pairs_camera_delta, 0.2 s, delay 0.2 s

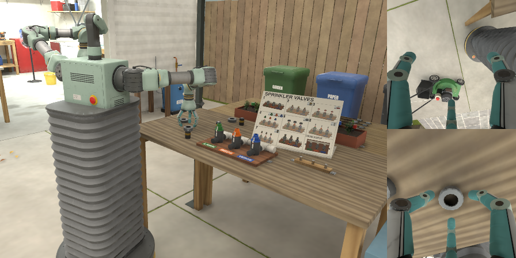R -31 -34 1960, -2 95 32, -15 32 -94, 75, tips 0 -46 147, 40 23 147, -39 22 147. L -664 -348 2008, -2 95 32, 88 17 -44, 142, tips 0 82 147, 71 -41 147, -71 -41 147. Base. Camera 644, 2 -95 -32

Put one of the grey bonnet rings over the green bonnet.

R: position x=+1 y=+22 z=+8 grip=-10 thumb thumb_x=+0 thumb_y=+8 thumb_z=+0 index index_x=-7 index_y=-3 index_z=+0 middle middle_x=+7 middle_y=-3 middle_z=+0 | L: position x=+0 y=+0 z=+0 rotation rx=+0.0 ry=+0.0 rz=+0.0 | base forward=+0 left=+0 turn_left=+0.0
